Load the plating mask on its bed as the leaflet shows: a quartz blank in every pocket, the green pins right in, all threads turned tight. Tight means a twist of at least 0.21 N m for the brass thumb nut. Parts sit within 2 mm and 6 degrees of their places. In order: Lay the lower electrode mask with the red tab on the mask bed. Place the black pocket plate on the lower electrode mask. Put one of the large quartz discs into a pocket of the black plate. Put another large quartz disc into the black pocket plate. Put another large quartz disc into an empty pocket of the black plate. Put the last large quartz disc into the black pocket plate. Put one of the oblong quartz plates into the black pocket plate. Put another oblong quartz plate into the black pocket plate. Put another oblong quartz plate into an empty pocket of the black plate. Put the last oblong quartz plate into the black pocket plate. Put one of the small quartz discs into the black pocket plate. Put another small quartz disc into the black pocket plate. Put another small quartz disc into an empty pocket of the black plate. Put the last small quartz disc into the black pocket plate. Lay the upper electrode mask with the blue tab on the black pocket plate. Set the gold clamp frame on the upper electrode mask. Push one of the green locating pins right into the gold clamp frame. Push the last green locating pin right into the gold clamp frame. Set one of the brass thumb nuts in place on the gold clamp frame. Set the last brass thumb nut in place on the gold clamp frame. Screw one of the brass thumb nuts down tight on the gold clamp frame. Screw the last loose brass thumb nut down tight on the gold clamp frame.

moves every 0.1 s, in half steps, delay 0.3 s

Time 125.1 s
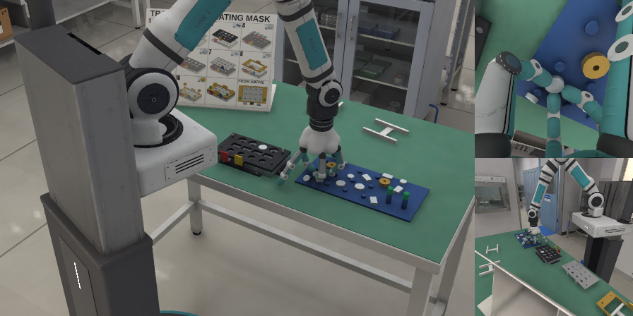C534 R545723566500600500562500421019t500483633i601467639m511515633r490514633l401468640e500571547

R430460556500508500500l503501501
R408470572500510500500
R402480577500510500500
R400490576502510501500
R400498576502510501500
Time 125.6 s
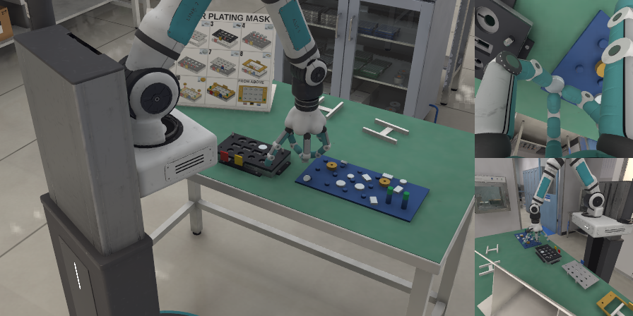C534 R531713577500600500557499418019t500483633i597468642m511515633r490514633l407470643e486563549

R402504574502510501500
R404510574502510501500
R420520561502508501500
R447528539
R475524518502502501500
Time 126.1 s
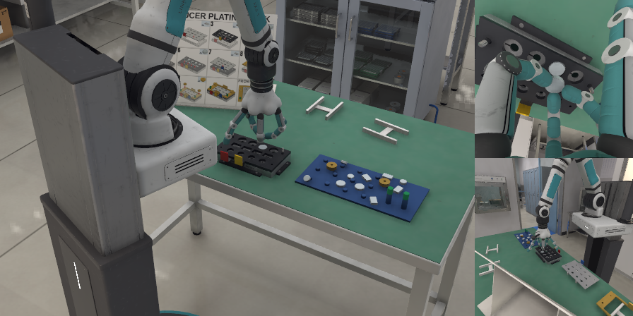C534 R504713598501600499549499413019t500483633i597468642m511515633r490514633l407470643e473561560

R492512506
R498502499
R500498497502500501500
hold
hold
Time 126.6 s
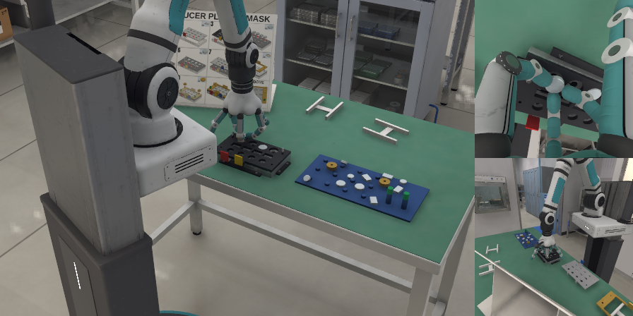C534 R497718604500600500547500412019t500483633i597468642m511515633r490514633l407470643e472564566

R497508497
R497518497
R498514496
hold
hold
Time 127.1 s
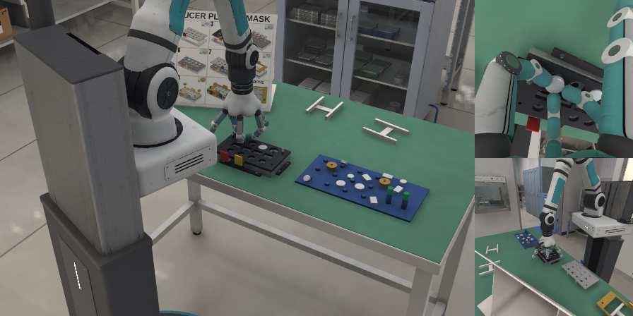C534 R497720604500600500547500412019t500483633i597468642m511515633r490514633l407470643e473565567

hold
R500496500t500503498i504499497r502498498
Rt500501499i501500499m499499499r501499499
R500496497t500499500i501500500m500501500r500501500
R501494496m501501500r499501500
R505480494500496500500t500499500
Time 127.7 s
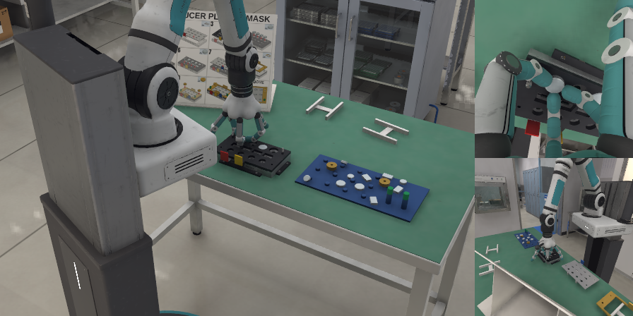C534 R497720604500600500547500412019t500483633i597468642m511515633r490514633l407470643e473565567

R514466486500490500500t500496500i507497495m502503500r497503500l492497495
R539462465500470500500t500495500i509497493m502503500r497504500l486495491
R566466446500450500500i511496491l486495491
R581476435500438500500m501501500l489496492
R587484430500434500500l493498494
